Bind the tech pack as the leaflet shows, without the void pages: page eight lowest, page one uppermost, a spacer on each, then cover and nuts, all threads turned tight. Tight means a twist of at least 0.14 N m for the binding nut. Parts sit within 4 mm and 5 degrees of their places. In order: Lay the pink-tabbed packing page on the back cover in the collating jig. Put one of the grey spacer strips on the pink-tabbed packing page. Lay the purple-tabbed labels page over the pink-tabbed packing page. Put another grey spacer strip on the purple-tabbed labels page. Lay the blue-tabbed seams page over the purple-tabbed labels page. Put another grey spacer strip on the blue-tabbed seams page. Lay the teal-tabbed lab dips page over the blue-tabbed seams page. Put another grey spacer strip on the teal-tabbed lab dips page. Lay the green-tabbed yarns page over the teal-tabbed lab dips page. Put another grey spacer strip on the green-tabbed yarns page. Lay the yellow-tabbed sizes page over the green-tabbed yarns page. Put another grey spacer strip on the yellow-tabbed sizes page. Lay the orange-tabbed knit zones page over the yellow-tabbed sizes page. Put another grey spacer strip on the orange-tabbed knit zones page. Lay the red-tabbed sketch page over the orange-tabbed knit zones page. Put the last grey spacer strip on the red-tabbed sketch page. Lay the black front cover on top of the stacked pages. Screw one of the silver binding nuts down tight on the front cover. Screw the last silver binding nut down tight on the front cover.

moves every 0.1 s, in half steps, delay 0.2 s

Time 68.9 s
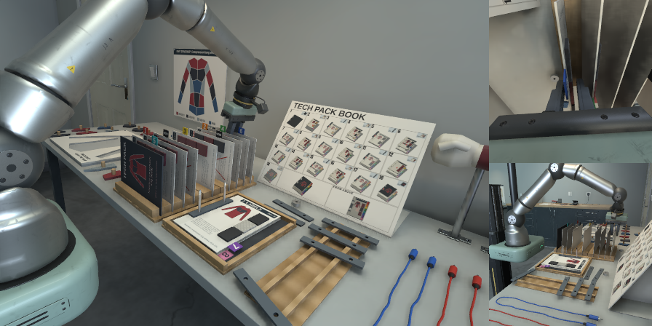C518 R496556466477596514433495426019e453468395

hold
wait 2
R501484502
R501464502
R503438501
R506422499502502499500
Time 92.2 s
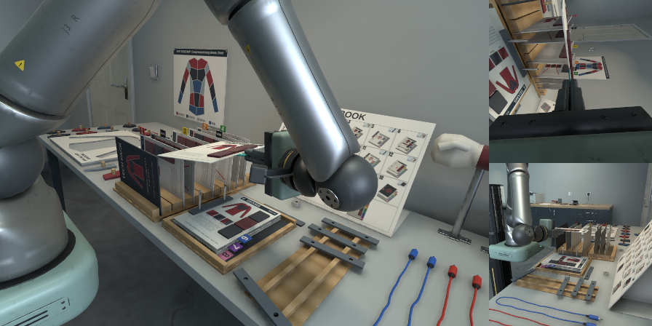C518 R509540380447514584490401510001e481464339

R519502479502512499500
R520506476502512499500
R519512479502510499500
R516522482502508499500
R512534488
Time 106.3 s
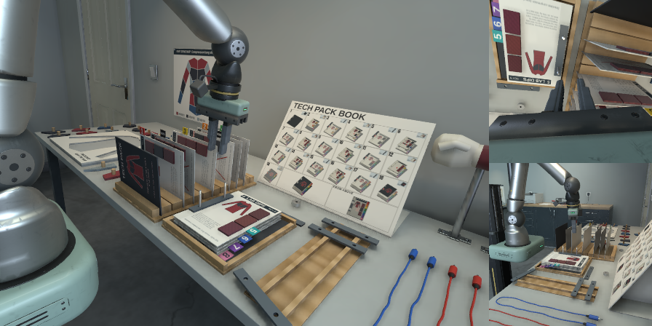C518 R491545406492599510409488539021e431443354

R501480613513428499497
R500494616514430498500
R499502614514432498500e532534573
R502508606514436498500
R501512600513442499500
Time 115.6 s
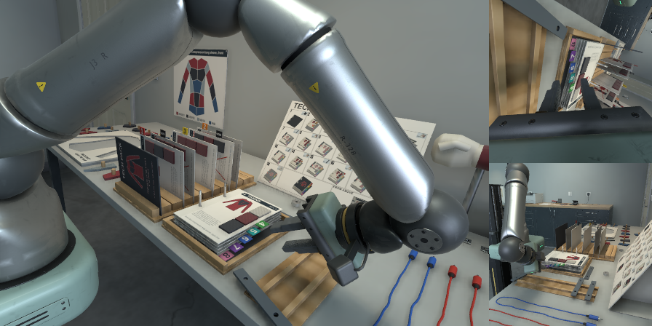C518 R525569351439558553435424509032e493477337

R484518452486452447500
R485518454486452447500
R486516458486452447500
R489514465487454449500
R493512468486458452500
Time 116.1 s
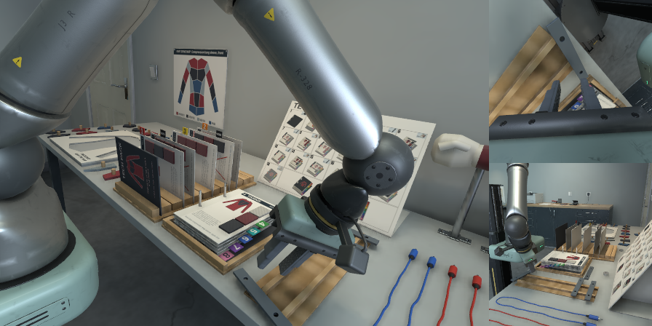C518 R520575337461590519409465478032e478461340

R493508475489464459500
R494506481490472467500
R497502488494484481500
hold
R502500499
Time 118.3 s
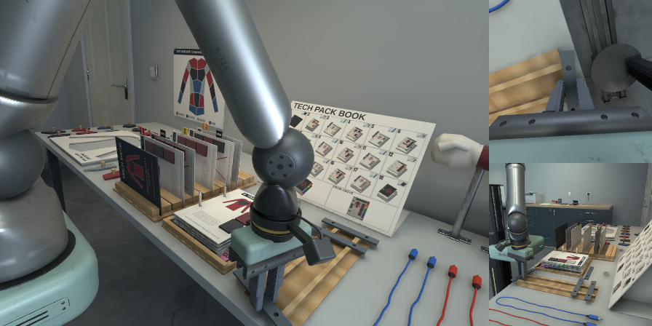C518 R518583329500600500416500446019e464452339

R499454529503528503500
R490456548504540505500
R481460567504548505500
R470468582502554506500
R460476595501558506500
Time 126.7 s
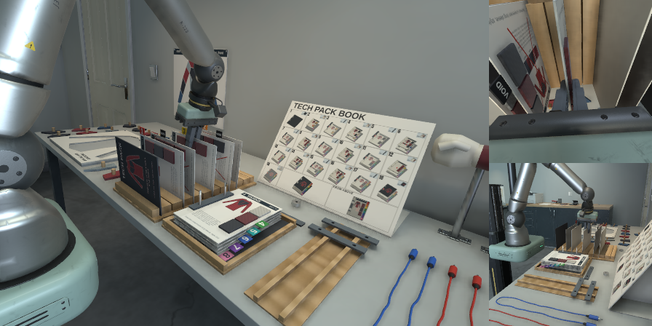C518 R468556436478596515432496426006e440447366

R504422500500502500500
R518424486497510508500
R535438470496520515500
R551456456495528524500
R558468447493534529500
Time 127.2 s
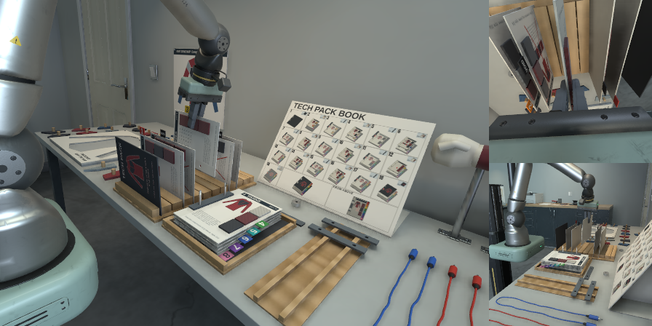C518 R471539434476596515429493430006e436445360

R565482439493540535500
R567494432493544540500
R566504426495546544500
R564516427496546545500
R557528425497548549500
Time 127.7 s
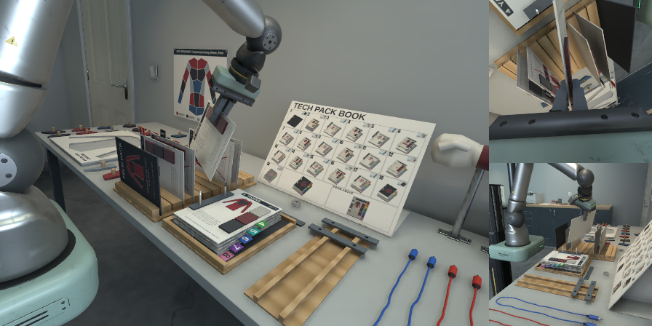C518 R488533417454585523415465461006e444446358

R549536427500548555500
R540544431502548556500
R533554436504546555500
R528558438506546554500
R526558443508546553500e583560480
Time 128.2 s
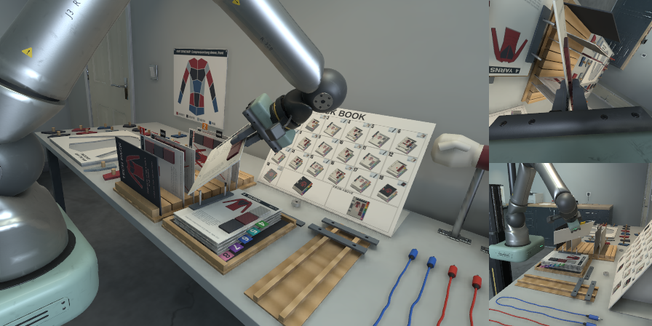C518 R502542398434556549434425497006e466455357

R520556450507544551500
R517554458507538547500
R513546464506532539500e556550452
R510536474504526529500e540538450
R504520485503514516500
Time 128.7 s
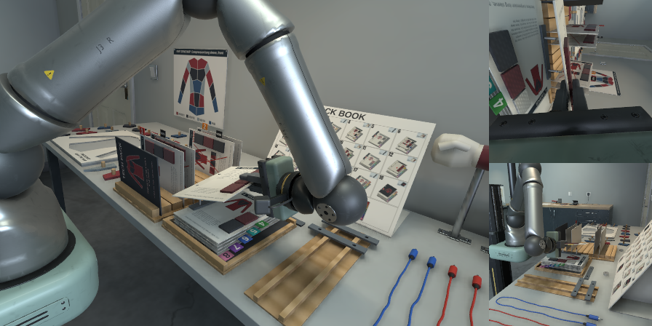C518 R508557384441521578479403509006e488472351

hold
hold
hold
R503504501500502500500
R504506500
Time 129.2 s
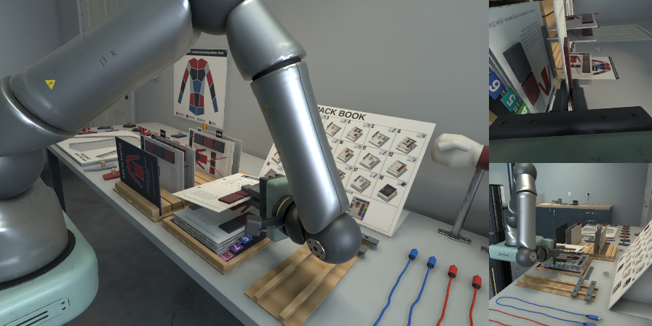C518 R509561381447513583490401509006e493477344

R502510499500502500500
R500512500
R500512500497500497500
R501514502495500493500
R499516503492500492500
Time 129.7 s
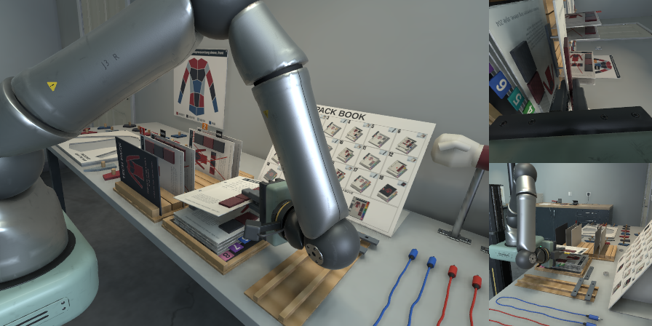C518 R510563381448514584490401510006e494478344

R498518501492500492500
R498512501494500492500
R498508501496500495500
hold
hold
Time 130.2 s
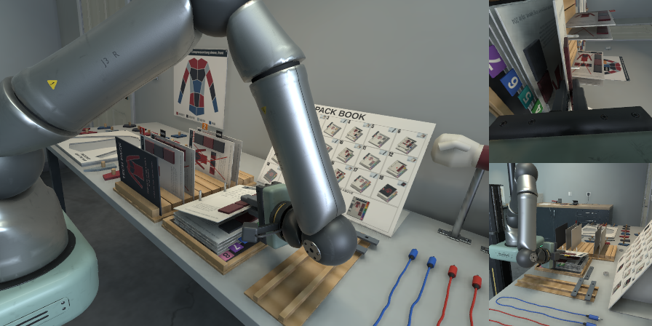C518 R509567381449522583483403515006e493477345

hold
R500500500500500500515
hold
hold
hold
R500500500500500500515
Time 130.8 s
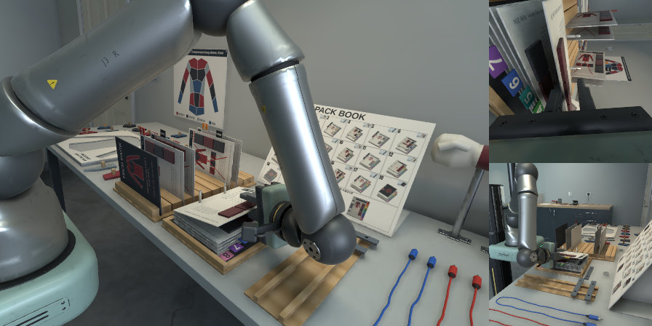C518 R509568381449523583482403516021e493477346

hold
hold
hold
R509500492
R521500482
R534500468
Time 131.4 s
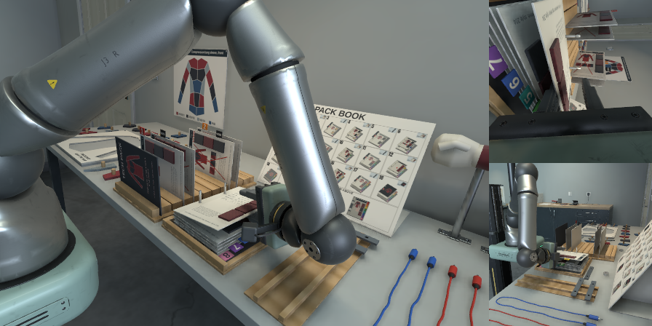C518 R509568381449523583482403516037e493477346

R542498460
R547490458
R546484461497502499500
R548488471487510501500
R551494482477520503497
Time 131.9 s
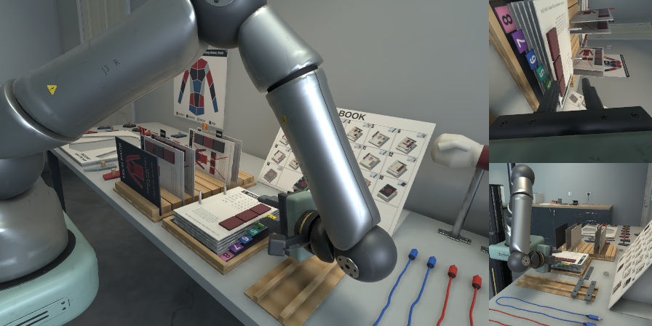C518 R520566372449523583482403517036e496481341

R554502494467528503500
R555510502457534506500
R558516508450538506500
R559518510448542505500
R557520510443544505500
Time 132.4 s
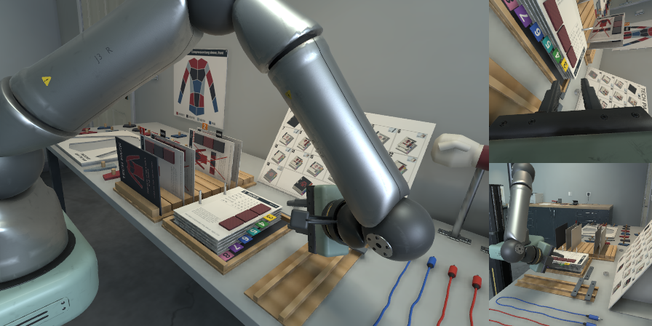C518 R535566369467547582494412548033e493477342

R555522511441546506500
R554522514443546505500
R551522513443546505500
R547522513444544507500
R544520512444542507500
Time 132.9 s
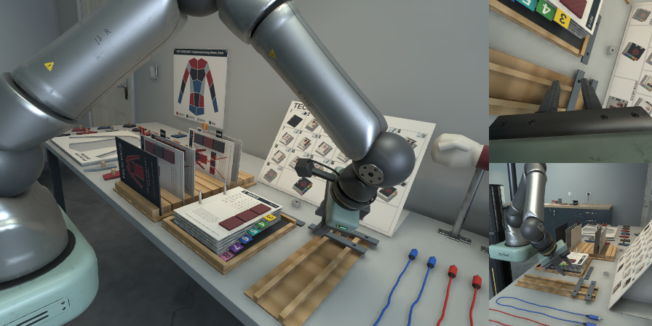C518 R550572372493583555527448581033e484470358

R540518511448540505500
R533516510451536503500
R525514507460530504500
R519510505468524503500
R510506502481514502500
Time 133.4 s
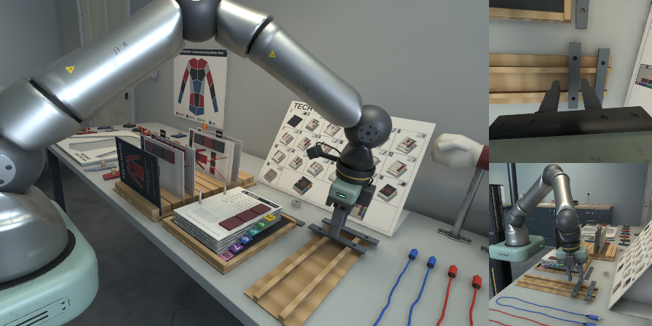C518 R561577375501599511560491580033e480477380

hold
hold
hold
R500516500
R502528499
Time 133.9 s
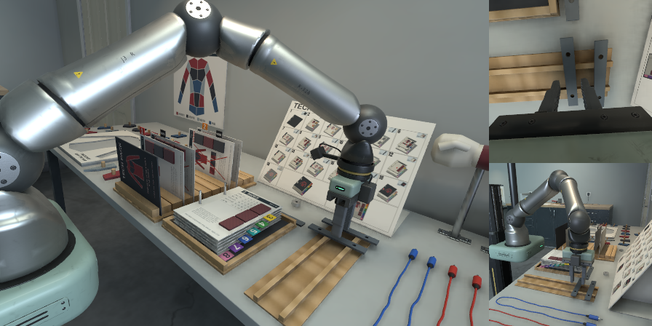C518 R562578375500600499567500575033e480483387

R502526499
R499516498
hold
R500502500
R500500500502500499467
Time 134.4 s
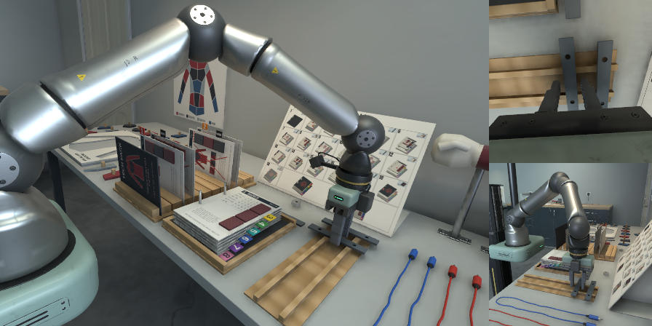C518 R563583375500600500566500575033e482485388

hold
R500500500
hold
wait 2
R500486500
R498470501500496500500
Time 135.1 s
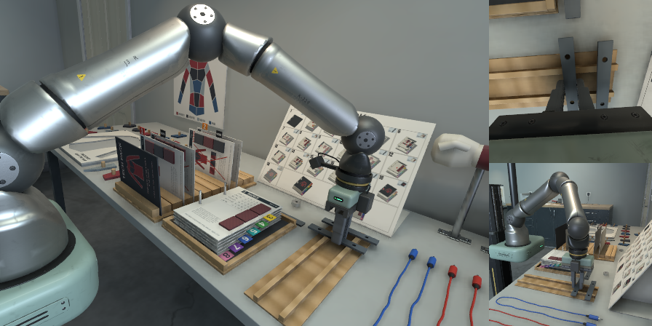C518 R563583375500600500566499575019e482485387

R483458501502484504500
R464452502504468505500e471458488
R445450508506454504500e457444486
R426454515506446504500e446436482
R409464522506438504500e435432480
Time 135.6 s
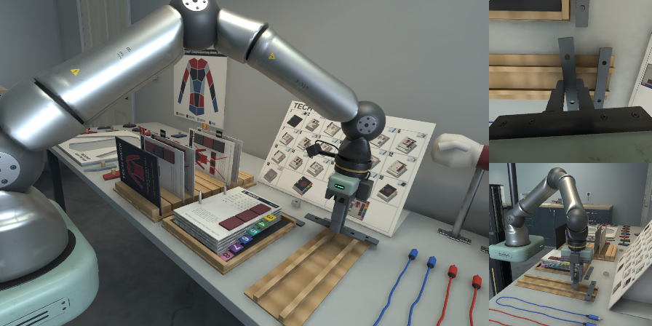C518 R559575375499600502556499583019e478479385

R395474530505432502500
R387480536504430500500
R383486537504428498500
R383492537502428499500
R384494539502432499500
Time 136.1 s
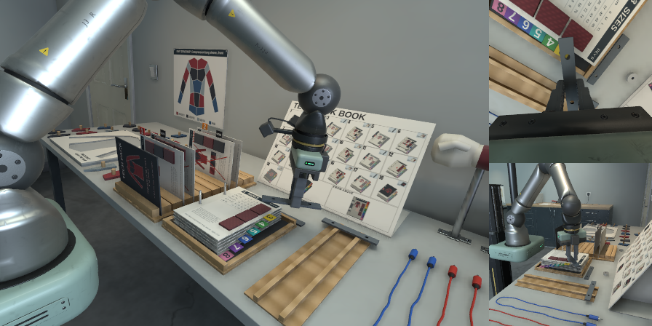C518 R533566382495600506500494600019e459460379

R392496538504436498500
R403498533503442497500
R420502528503452497500
R436502523502462499500
R466500512500480500500
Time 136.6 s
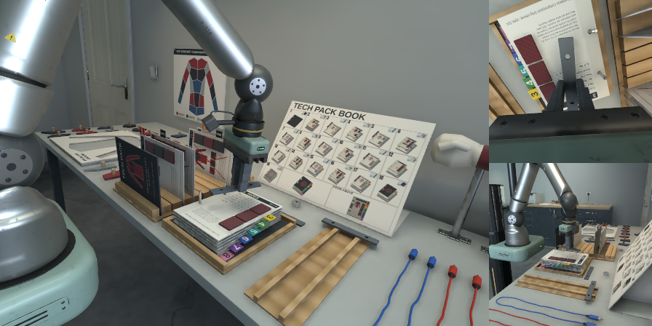C518 R503564392495600505441493580019e440448367

R489500505500494500500
hold
hold
R494500507503502503500
R489502516504502505500
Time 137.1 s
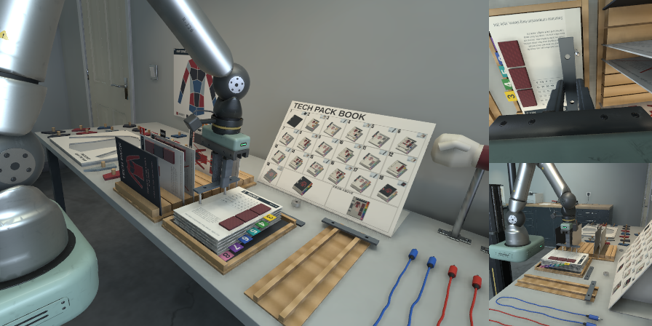C518 R494565395495600505427493568019e436446364

R487504516
R488504512
R493506505
R498508501
R500512500
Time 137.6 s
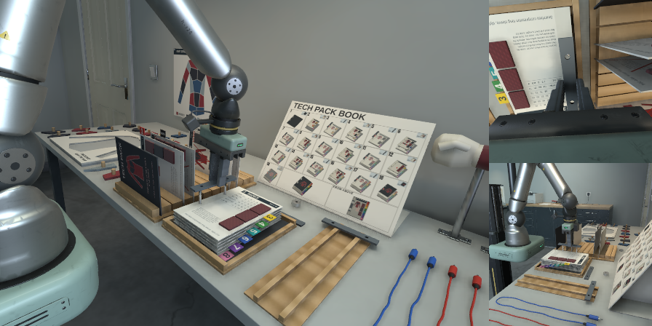C518 R492565398493600507428490569019e436446364

R500516500
R500518500
R500520500
R502524499
R502526499
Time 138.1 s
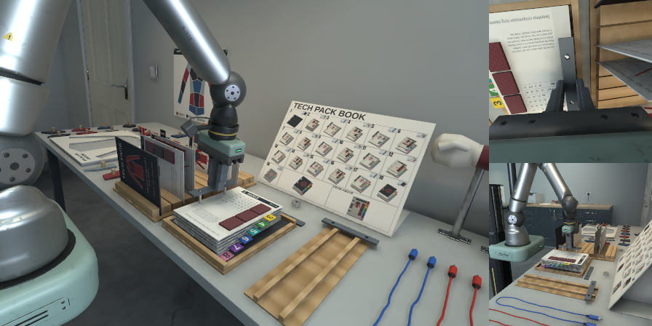C518 R491569398493599507428490568019e438447367

R502520499
R500512500
hold
hold
hold
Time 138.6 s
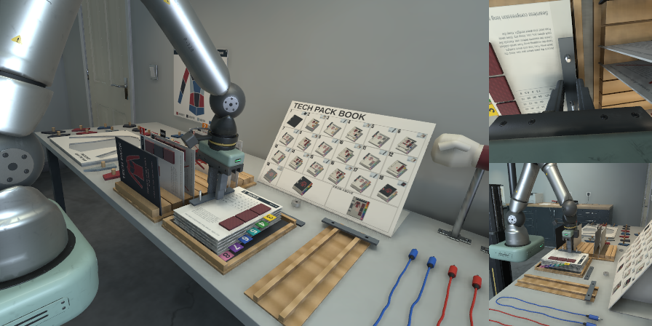C518 R492574398493599507428490568019e440449370

R500500500500500500510
R500500500500500500506
hold
hold
hold
hold
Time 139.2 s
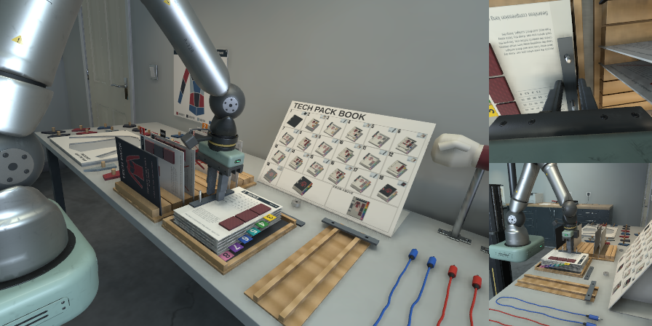C518 R491574398493600507428490568025e440449370

R501482497
R503458497
R505432496
R506416498500498500497
R504416514502484499497
R501426537506468498500
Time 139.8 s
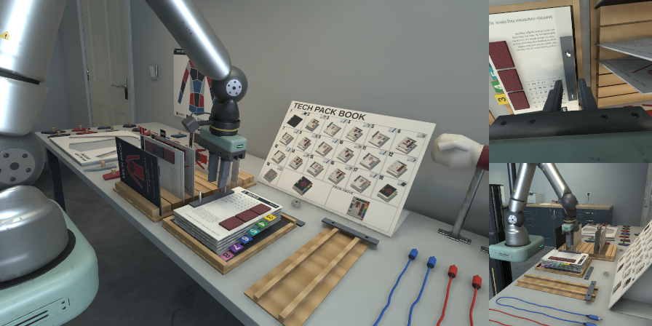C518 R492563398493600507428490568025e437446364

R497438558508454499500
R493446570510444498497
R492454582510436498500
R490462587513432499500e504510535
R488470592513430499500
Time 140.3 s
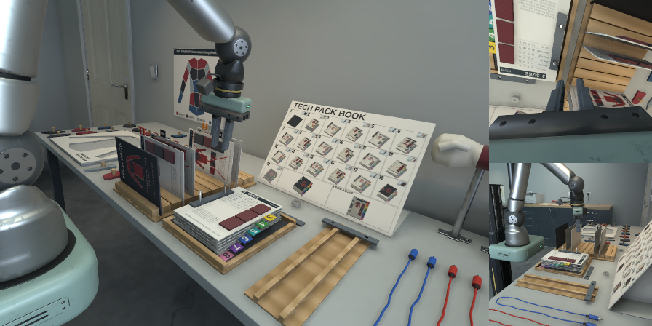C518 R492545411492599511407488534019e432443358

R487476597514430498500
R489484596514430498500
R489492592513430499500
R488500584513434499500
R489504576513440499500
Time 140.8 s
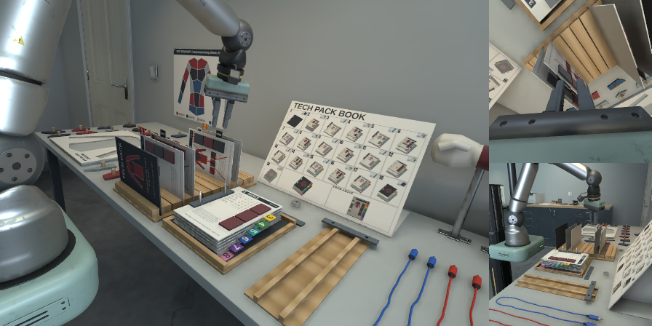C518 R488538437484598514406490467019e436447369

R492506562511452500500
R493510549507462501500
R496506526504478500500
hold
hold
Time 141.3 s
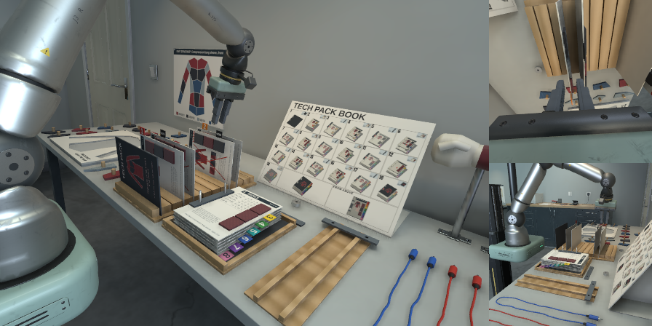C518 R486539454477596513432494427019e442454381

hold
R500516500
R497534499
R497550499
R497556497
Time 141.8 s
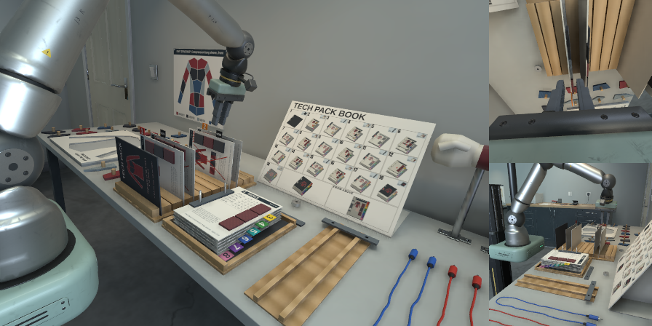C518 R486542454478596514433495426019e443455382

R498552496
R499544498500500500496e502510514
R499530498502500499500
R497516497503500497500
R498506496
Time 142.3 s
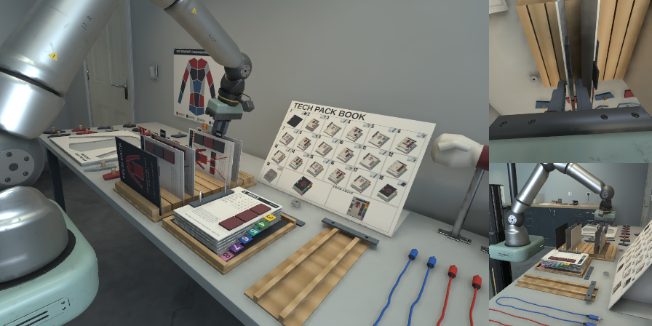C518 R485555454477596514432495426015e445458385

hold
hold
R500500500500500500485
hold
hold
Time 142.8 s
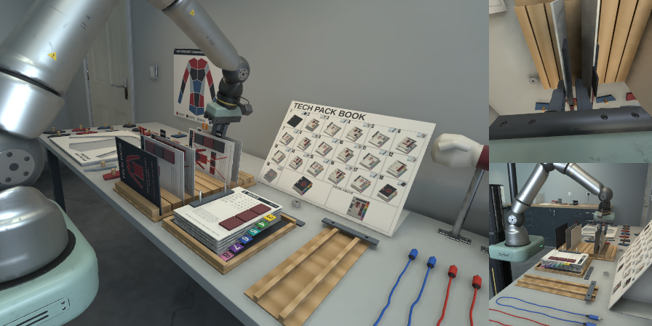C518 R485556453479597515432497426015e444457385

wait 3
R500484500
R500464500
R501438502
R504422500500502500500
R522426486502512504500
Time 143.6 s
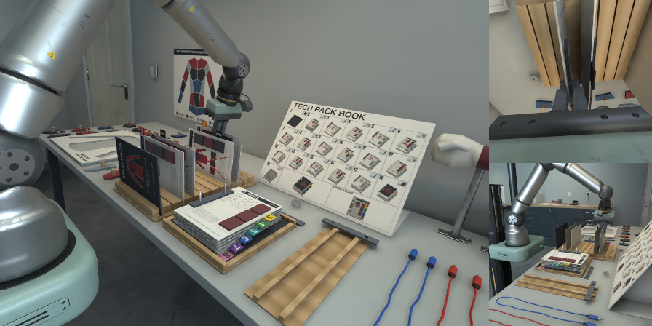C518 R485553454479597515432497426006e443456384

R543442473505522507500
R561458459507530510500
R570470446506538513500
R575482435503544518500
R574492429504548524500e530504483
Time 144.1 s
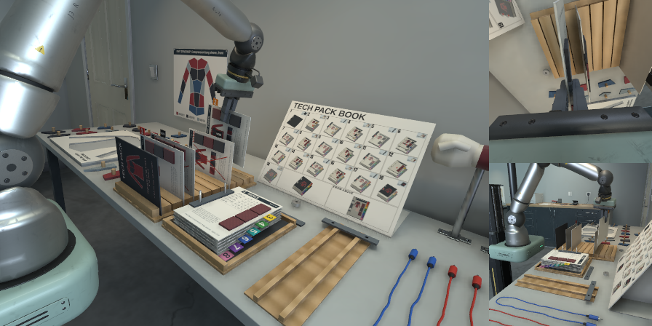C518 R493535448477595521422496437006e444453376

R568500421503550532500
R560506416501550539500
R547512412502548545500
R536518411502546551500
R520524411502542556500
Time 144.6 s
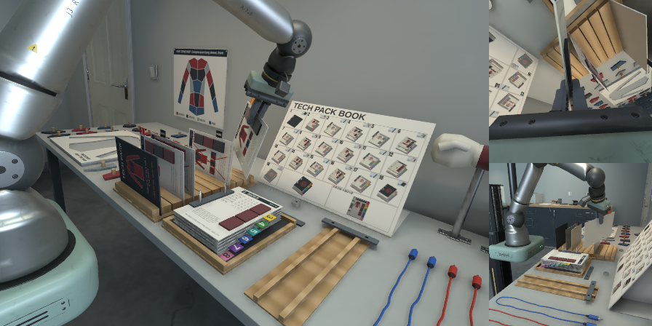C518 R512533428467587537406474477006e454454371

R508530412504540559500
R496536415507538562500
R489542418510534563500
R483548425511532561500e567544480
R480554433512530554500e564542466
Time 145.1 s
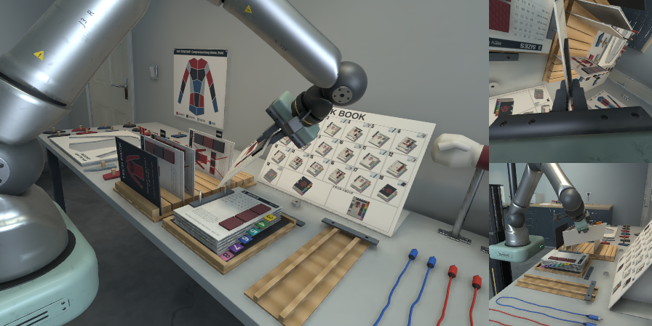C518 R517541403445561558431428510006e470461365

R477558440513528546500e563540438
R476556445514526542500e558540427
R479550457512522532500e547536432
R484540468508516523500e534532448
R490524482504510514500
